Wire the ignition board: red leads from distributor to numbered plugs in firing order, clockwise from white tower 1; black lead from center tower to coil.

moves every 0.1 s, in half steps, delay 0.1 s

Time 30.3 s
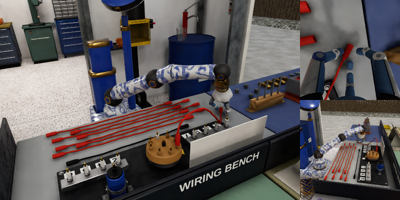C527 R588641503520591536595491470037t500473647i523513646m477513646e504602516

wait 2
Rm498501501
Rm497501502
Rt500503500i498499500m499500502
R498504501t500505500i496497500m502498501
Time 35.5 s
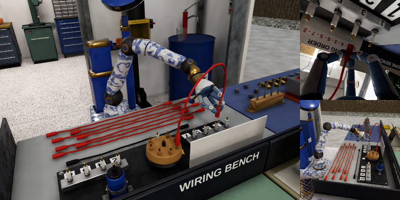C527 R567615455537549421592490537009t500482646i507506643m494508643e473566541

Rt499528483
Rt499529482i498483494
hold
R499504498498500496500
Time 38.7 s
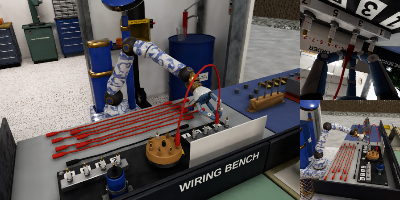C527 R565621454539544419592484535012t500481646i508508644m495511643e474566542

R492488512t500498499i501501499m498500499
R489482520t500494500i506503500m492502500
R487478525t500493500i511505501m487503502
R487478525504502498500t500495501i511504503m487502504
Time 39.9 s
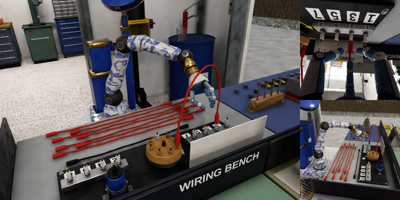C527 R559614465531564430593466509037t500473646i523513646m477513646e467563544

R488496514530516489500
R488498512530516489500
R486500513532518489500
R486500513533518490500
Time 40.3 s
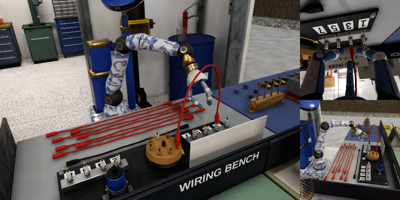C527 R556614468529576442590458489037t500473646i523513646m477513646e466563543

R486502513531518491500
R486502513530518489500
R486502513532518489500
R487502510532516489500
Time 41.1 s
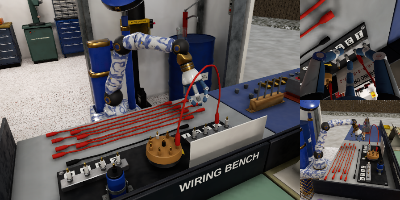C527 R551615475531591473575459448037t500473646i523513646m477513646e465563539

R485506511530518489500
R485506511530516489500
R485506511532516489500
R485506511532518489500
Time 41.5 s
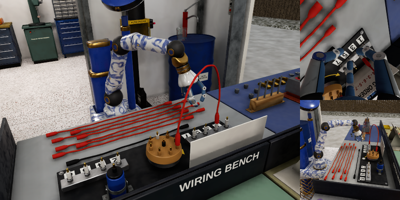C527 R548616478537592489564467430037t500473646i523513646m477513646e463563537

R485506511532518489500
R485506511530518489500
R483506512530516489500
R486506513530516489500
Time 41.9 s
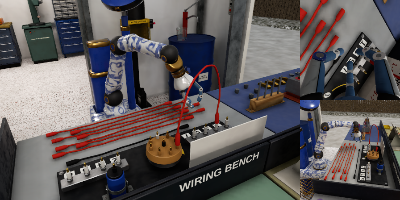C527 R545618481544590505551480416037t500473646i523513646m477513646e461563536

R486508513530516489500
R484508513525512492500
R481508517517508495500
R482508519
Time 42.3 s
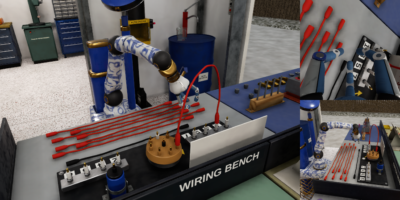C527 R542619484551584517541493409037t500473646i523513646m477513646e458562535

R482508519
R488506512
hold
hold
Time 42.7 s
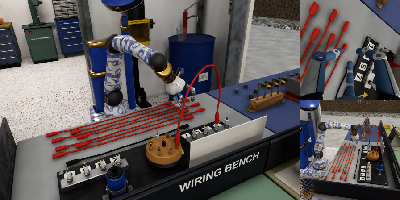C527 R539620487552584518540495409037t500473646i523513646m477513646e455561538

hold
hold
R500510500e500510500
R500526500e500526500
R500540500e500540500
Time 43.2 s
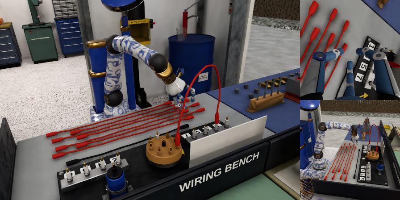C527 R539622487551584518540495409037t500473646i523513646m477513646e455562538

R500546500e500544500
R500544500e500544500
R500534500e498540501
Re499522503
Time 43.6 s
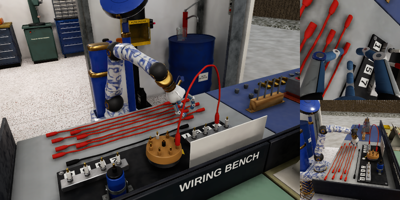C527 R539632487551584518540495409037t500473646i523513646m477513646e455570538

hold
R500500500
hold
hold
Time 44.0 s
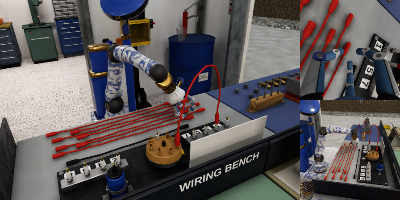C527 R539633487551584518540495409037t500473646i523513646m477513646e455573538

R505512502
R512524503
R515532505
R514534507500498500500
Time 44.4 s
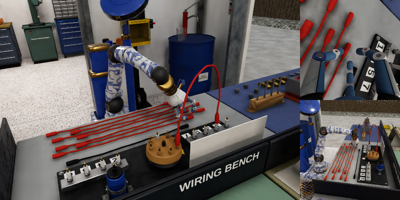C527 R541636487551584518540495409037t500473646i523513646m477513646e456573538

R511528506
R508520503
R503510501
hold
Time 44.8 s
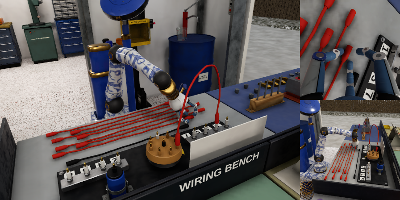C527 R543641488551584519541495409036t500473646i523513646m478513646e458574537

hold
R501506502t500503500i499499500m500499501
R501510502t500505500i497498501m502498501
R501512502m502498501
R502512499t500505500i496498500m501498501
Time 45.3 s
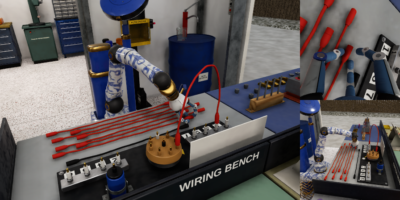C527 R543642488551584518541495409031t500476646i522513646m482512645e458574537

R502514499t500505500i495497500m499498502
R501514502t500505500i495497500m499498503
R502512504t500499500i495497500m493501503
R503512501t500499500i495497500
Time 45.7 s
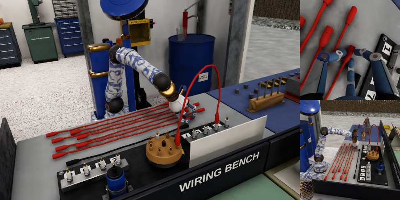C527 R542643488551584518541494409019t500481647i517510647m490510644e458574537

Ri495497499
Rt500511496i486492492m507492497
Rt500522489i474484480m520484486
Rt500531481i468480470m529479474
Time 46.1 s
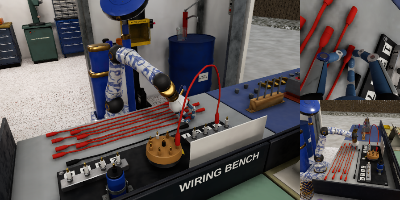C527 R542643488552584518541495409014t500482646i511508646m491510643e458574536

Ri473480474
Rt500529482m521480479
Ri471480472m518479480
hold
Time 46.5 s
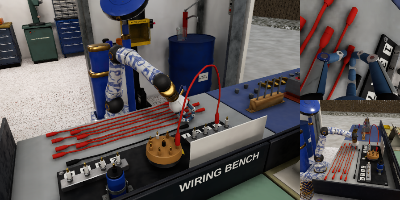C527 R543643489552584519541495409009t500483645i508508644m498509641e458574536

R502506499
R502496499
R502482499m517478481
R500462500496496500500t500527483i473481475m515479483
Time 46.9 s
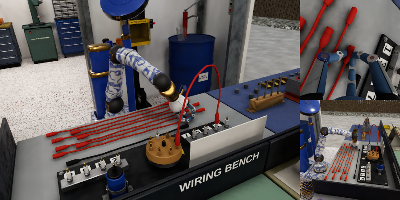C527 R543643488551584519541495409009t500483645i508508644m498509641e458574536

R497448499490492502500t500522488i479484483m508482490
R494440496482486503500i480485483
R489436489476480504500m508481490
R479438481472476505500t500521489m513486488
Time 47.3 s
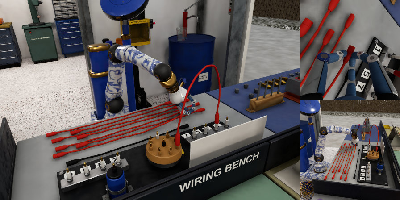C527 R542632488549586514548487413009t500483645i507508644m497509642e457573538

R469444474472476505500
R463452468471476504500
R458458463471476504500
R458462462472476505500
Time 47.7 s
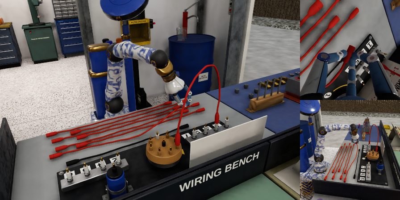C527 R535621482544590504563472428009t500483645i508508645m497509642e455573540

R455464460472476505500
R455466460472476505500
R455468460472478505500
R455468460472478505500
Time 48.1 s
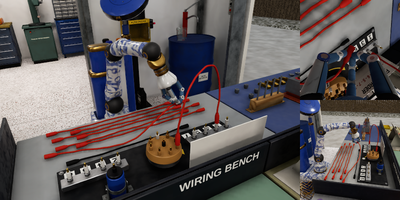C527 R526613473541591493576462447009t500483645i508509645m497509642e452572541

R453466461470476506500
R455466460470476506500
R456468458472478505500
R459470454472478505500
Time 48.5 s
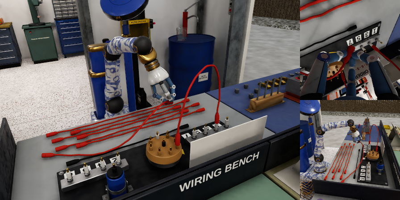C527 R516606464540590481584456470009t500483645i508509645m497509642e449572542

R462472451471476504500
R467476447471476504500
R470478441470476506500
R478482438470476506500
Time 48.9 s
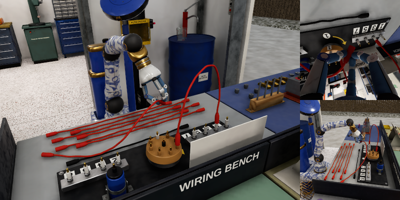C527 R508601453542586470589455494009t500483645i508509645m497509642e448572542

R483488435471478504500
R491494432471478504500
R495498432470476506500t500522487i479483481m514485486
R501500430469476504500t500525486i476482478m517483483
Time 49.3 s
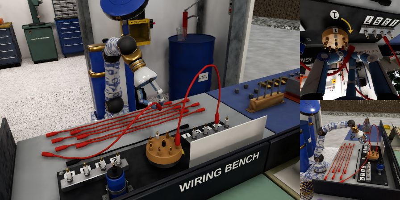C527 R505598439545580461589459519009t500483645i508509645m497509642e450573537

R502500432471478504500t500527483i473480474m520481479
R503500431471478504500t500529482i472479472m521480478
R504504433469476504500
R506508432469476504500
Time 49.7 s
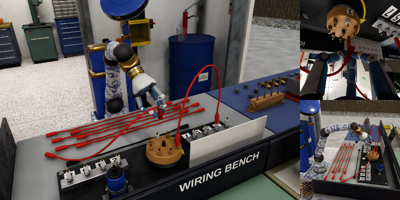C527 R506598424550573453585469542009t500484645i508509645m497509641e451575529

R509512435471476504500
R515520439471478504500
R520528450473480503500
R522530465479484502500
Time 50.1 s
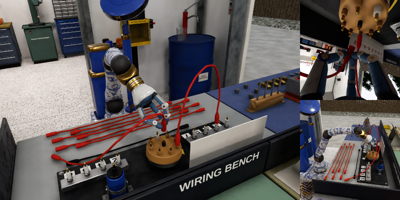C527 R508601410556564448577482561009t500484645i508509645m498509641e452578521

R520530476486488502500
R517526484492494501500t501525485i473480475m519481481
R513518490t501520489i479484481m513485487
R507508497i480484482m512485488
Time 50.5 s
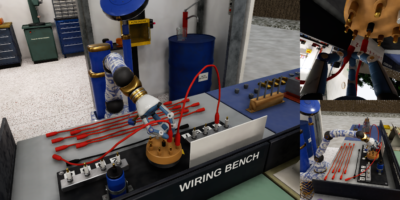C527 R513607405559560447572489568009t500484645i508509645m498509641e453580516

R502502499i480484483
hold
R500500500
hold
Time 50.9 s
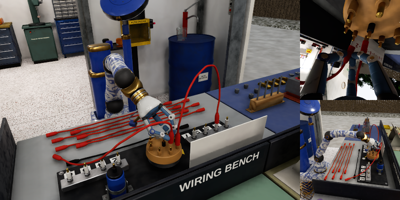C527 R513608405559560447572489568009t500484645i508509645m497509642e453581516

R500500500498502501500
R501506502488508498500
R502514504479516496500t501521488i479483481m514484486
R501516506475520493500
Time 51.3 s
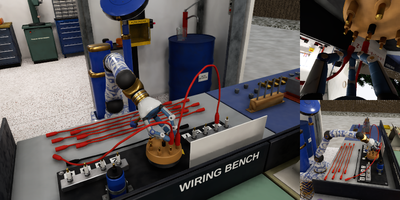C527 R513609405558556441575492566009t500484645i508509645m497509642e453580518

R500516504478520494500t501524486i476481478m517482483
R500516504486512497500t501523487i476482479m516483484
R499514503t501520490i480484483m513485488
R497512499500502500500
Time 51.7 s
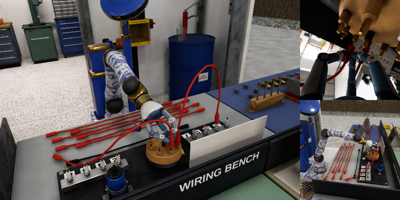C527 R513612405552546428582497558009t500484645i508509645m497509641e452576526

R500512500
R500514500
R500514500
R500516500t501523487i477482480m516483485
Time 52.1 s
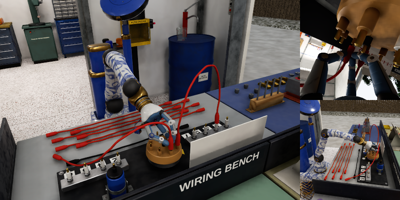C527 R513614405552546428582497557009t500484645i507509645m497509642e451576526

R500520500t501526484i474481475m519482481
R500524500t501528482i472479472m522480478
R502522499
R500520500
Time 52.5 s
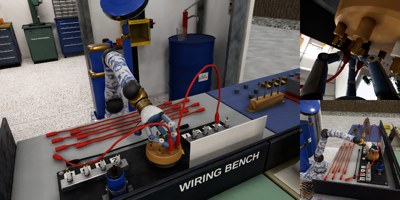C527 R513616405552545427582497557008t500484645i506509644m497509642e451576526

hold
hold
R502510499
R502502499
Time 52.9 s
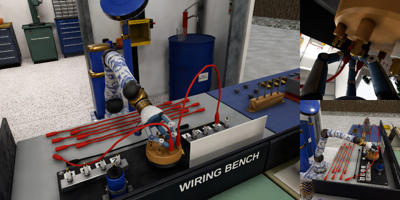C527 R513616405552545427582497557008t500484645i506509644m497509642e451576526

R500498500
R500496500
hold
Rt500522487i477482479m516483484
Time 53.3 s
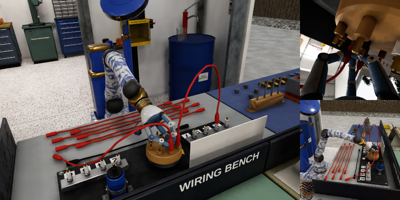C527 R513616405552546428582497557008t500484645i507509645m497509642e451576526

Ri478482479
Rt500525485i475480475m519481481
Rt500527483i472479472m521480478
Rt500524486i475482477m519482482
R500496500t500510495i488491492m508492493
R498496501t500499500i501500500m499500500
R497496499t500499500m499500500
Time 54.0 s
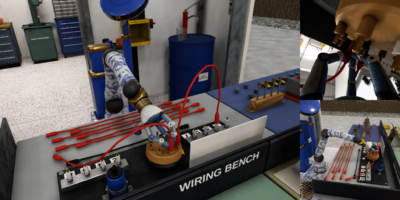C527 R513616405552546428582497557009t500484645i507509645m498510642e451576526

R496496500t500499500i501501500m498501500
R494494502t500498499i501501499m498501500
R491490510t500495500i503502500m495502501
R486482519t500491501i511504500m487504503
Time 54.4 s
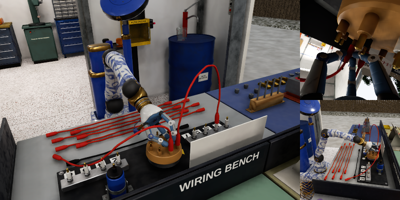C527 R512615405552546428582497557014t500482645i510510646m495511642e451576526

R482476525502500499500t500493502i511503501m485502504
R478472529507504497500i509502501m487501503
R475472532517510493500i505501501
R469474535524516490500m496500501
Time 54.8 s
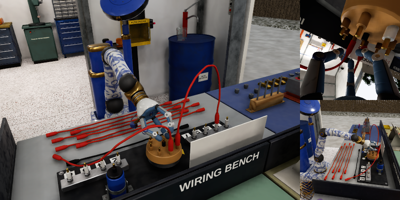C527 R509610410552547429583495556033t500473647i520513646m481513645e449574531

R464480533528518488500i502500500
R463484531529520487500
R463486531529522487500
R461490532530522489500m499500500
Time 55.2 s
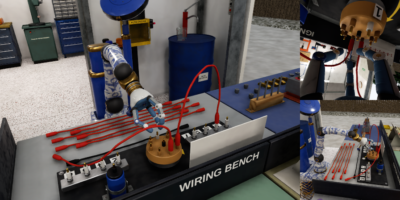C527 R502606417547556432588478543037t500473647i523514646m478513646e447572538

R459492532528522490500
R459496531528524490500
R461496530528526490500
R461496530527526491500
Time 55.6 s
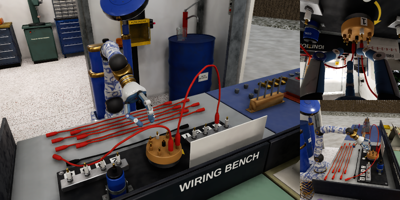C527 R493604425541566437591464522038t500473647i523514646m477513646e445571542

R460498528527526491500
R457498527527526491500
R456500523525528492500
R455502521524528494500
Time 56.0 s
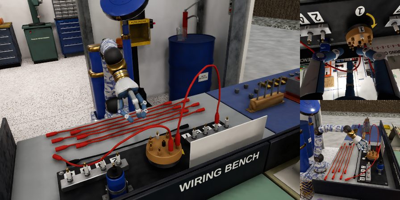C527 R484604431535575443590456496038t500473647i523514646m477513646e444571544

R453504518524528494500
R452506514524530494500
R450506510524530494500
R450510504522530495500
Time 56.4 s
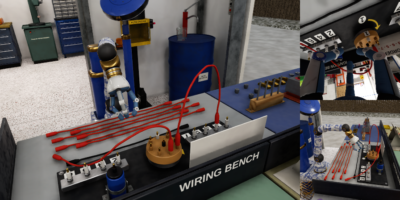C527 R474605435527582450584454470038t500473647i523514646m477513646e443571545

R449510498522532495500
R452512494520532496500
R453514492519532498500
R451514488519534498500
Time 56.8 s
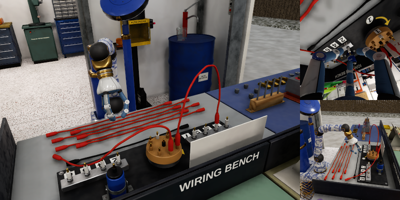C527 R463607436520589458572458445038t500473647i523514646m477513646e444572540

R453516485519534498500
R454518485517534499500
R454516485517534499500
R456516484516534502500
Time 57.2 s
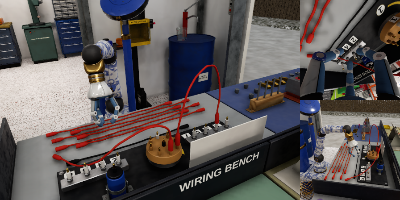C527 R453611433512594467555466424038t500473647i523514646m477513646e445573533

R454518483516534502500
R454516483514534503500
R454516483514534503500
R454516485512536503500
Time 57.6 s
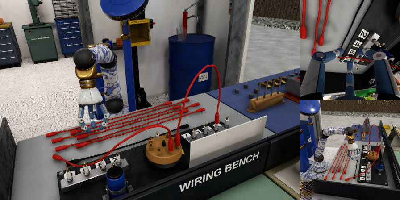C527 R443614430504597476534476409038t500473647i523514646m477513646e446577523

R454518483513536505500e507526451
R454516485511536506500
R455518482511536506500
R453516485509536507500
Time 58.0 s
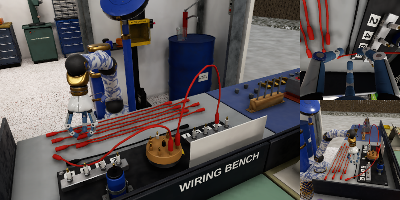C527 R433618427495599485510486401038t500473647i523514646m477513646e446582513

R454518483510536509500
R454518485510536509500
R454520485508536509500
R455520491507536510500
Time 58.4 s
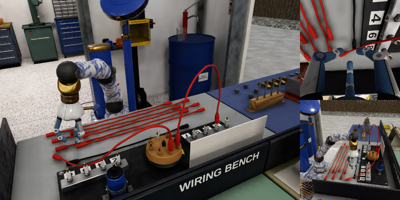C527 R423621424487599495484493402038t500473647i523514646m477513646e444589501

R456520499507534512500
R458524505507534512500
R460528504505534513500
R465532500505530511500
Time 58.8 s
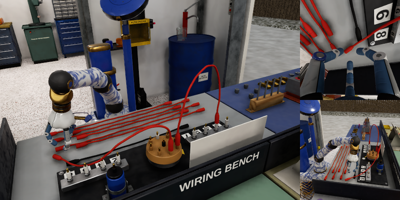C527 R413626423479598505459496409038t500473647i523514646m477513646e442596494

R475538491504524509500
R482536488501514506500
R488530488
R494518492
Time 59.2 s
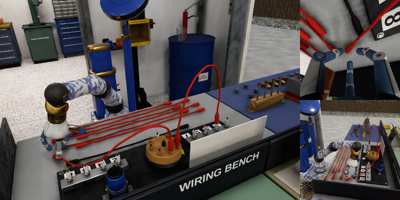C527 R407634422474596511444495417038t500473647i523514646m477513646e441600490

R498508494500500500500
hold
hold
R496510500501500502500
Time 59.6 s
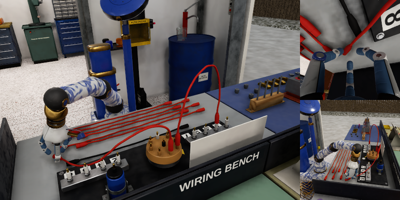C527 R406636421474596511444494417038t500473647i523514646m477513646e441601489

R492522501
R492526501
R492520501
R491514495
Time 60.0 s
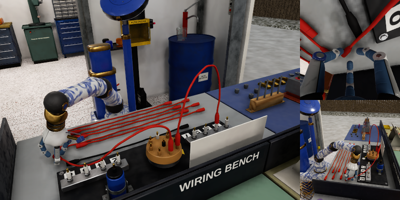C527 R405640421473596512444494417038t500473647i523514646m477513646e442600490

R492506491
R491502489
R493500488
R494504492
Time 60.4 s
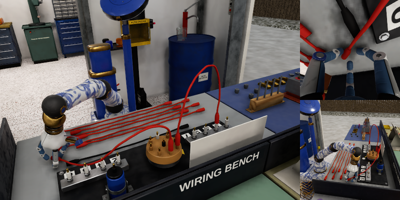C527 R403641420473596511444494417038t500473647i523514646m477513646e440602489

R498506496
hold
hold
Ri501500501
